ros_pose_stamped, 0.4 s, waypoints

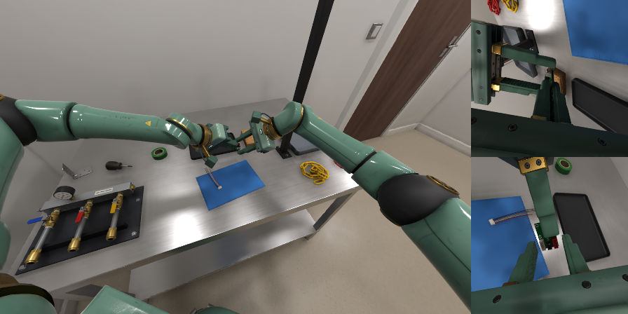R 603 128 915, -3 75 -66, 77 44 47, 38. L 590 152 928, 64 -48 -60, -4 76 -65, 2. Camera 185 23 1282, 68 20 -70, 28 -96 0
right_pose: {position: {x: 0.6027, y: 0.1278, z: 0.9146}, orientation: {x: -0.379, y: -0.827, z: -0.370, w: 0.188}}
right_gripper: {position: 0.0378}
left_pose: {position: {x: 0.5897, y: 0.1518, z: 0.9276}, orientation: {x: -0.137, y: 0.883, z: -0.320, w: 0.315}}
left_gripper: {position: 0.0021}

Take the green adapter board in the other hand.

right_pose: {position: {x: 0.6095, y: 0.1155, z: 0.9134}, orientation: {x: -0.380, y: -0.827, z: -0.368, w: 0.191}}
right_gripper: {position: 0.0388}
left_pose: {position: {x: 0.5801, y: 0.1595, z: 0.9367}, orientation: {x: -0.134, y: 0.880, z: -0.322, w: 0.321}}
left_gripper: {position: 0.0001}
